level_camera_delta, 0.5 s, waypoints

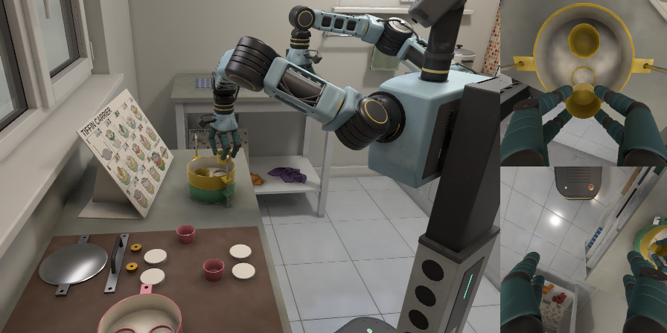R 158 334 1256, 0 100 0, -79 0 -61, 112, tips 19 -66 131, 19 66 131, -19 66 131, -19 -66 131. L -69 504 1126, 0 100 0, -58 0 82, 26, tips 19 21 130, 19 -22 130, -19 -23 130, -19 22 130. Base. Camera 636, 1 44 90, 100 -2 0

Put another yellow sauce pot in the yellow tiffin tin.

R500500500500500500500 L488544492500500500485t499494499i500509497m500509497r500489497 B500500500
